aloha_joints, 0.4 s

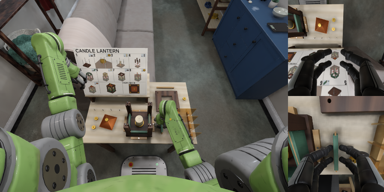R joints -16 -37 54 71 145 108 -109, 358 -118 834, 0 0 -100, 1 -100 0, 14, tips 19 -15 147, 18 16 147, -18 16 147, -18 -16 147. L joints 20 -10 92 31 118 150 5, 493 348 1097, 0 0 -100, 5 100 0, 21, tips 18 19 147, 18 -18 146, -18 -19 147, -18 19 147. Torso joints 825. Base. Camera 100 1 1656, 50 0 -87, 0 -100 0
[0.346, -0.167, 1.612, 0.538, 2.061, 2.614, 0.095, 0.17, 0.018, 0.019, 0.147, 0.018, -0.018, 0.146, -0.018, -0.019, 0.147, -0.018, 0.019, 0.147, -0.281, -0.645, 0.951, 1.245, 2.537, 1.887, -1.899, 0.11, 0.019, -0.015, 0.147, 0.018, 0.016, 0.147, -0.018, 0.016, 0.147, -0.018, -0.016, 0.147, 0.825, 0.000, 0.000, 0.000]

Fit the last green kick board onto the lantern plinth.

[0.347, -0.167, 1.612, 0.538, 2.061, 2.615, 0.095, 0.17, 0.018, 0.019, 0.146, 0.018, -0.018, 0.146, -0.018, -0.019, 0.147, -0.018, 0.019, 0.147, -0.281, -0.646, 0.951, 1.246, 2.537, 1.887, -1.899, 0.00, 0.019, -0.009, 0.145, 0.018, 0.009, 0.145, -0.018, 0.009, 0.145, -0.018, -0.009, 0.145, 0.825, 0.000, 0.000, 0.000]
